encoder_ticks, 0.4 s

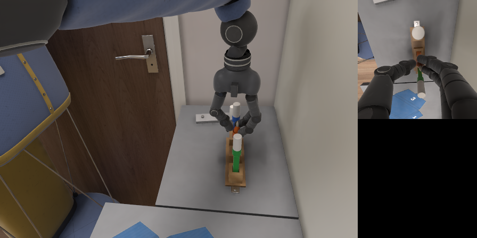R joints 108 11 -106 93 -77 16 171, 764 89 138, 1 -1 -100, 100 1 1, 6, tips 0 -14 176, 15 8 176, -15 21 178. Torso joints 611. Camera 821 -468 590, -29 74 -60, 95 30 -9
3273,2170,847,3103,1167,2230,3990,6,0,-14,176,15,8,176,-15,21,178,611

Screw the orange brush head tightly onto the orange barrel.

3309,2161,801,3106,1213,2264,3880,6,0,-14,176,15,11,177,-15,17,178,612
